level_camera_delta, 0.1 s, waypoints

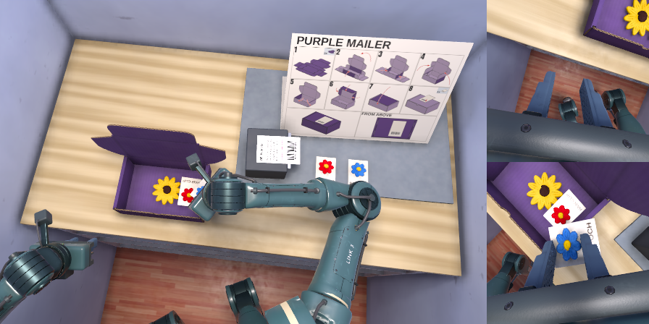R -98 883 210, -31 92 24, 61 0 79, 32. L -369 877 91, 2 94 34, 100 -1 -3, 33. Base. Camera 1026, 0 95 31, 100 1 0

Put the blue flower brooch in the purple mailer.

R395508512500474500497 L500500500501501500500 B500500500
